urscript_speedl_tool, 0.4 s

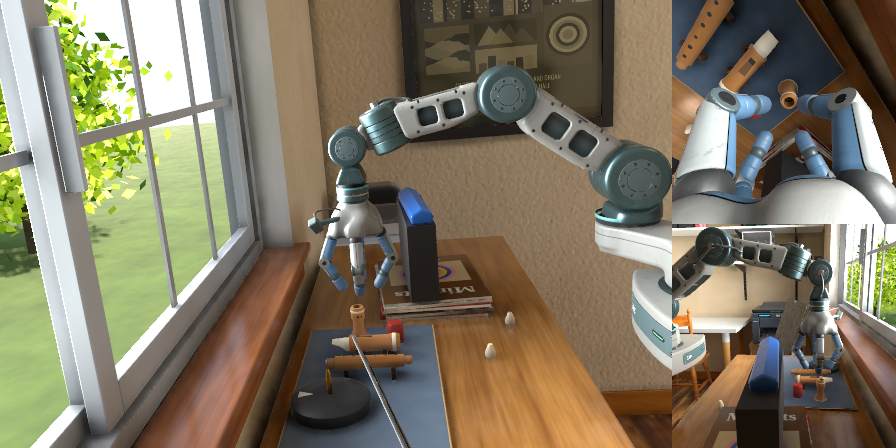R 9 409 1165, 0 100 0, 5 0 100, 50, tips 0 -34 157, 35 0 158, 0 35 158, -35 0 158. Base. Camera 536, -2 24 97, 100 9 0

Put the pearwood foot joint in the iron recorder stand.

speedl(in_tool([0.010, -0.001, 0.004, 0.00, 0.00, -0.15]), a=5)
rq_move(175)
set_thumb([0.000, 0.000, 0.000])
set_index([0.000, 0.000, 0.000])
set_middle([0.000, 0.000, 0.000])
set_ring([0.000, 0.000, 0.000])
set_base([0.000, 0.000, 0.000])
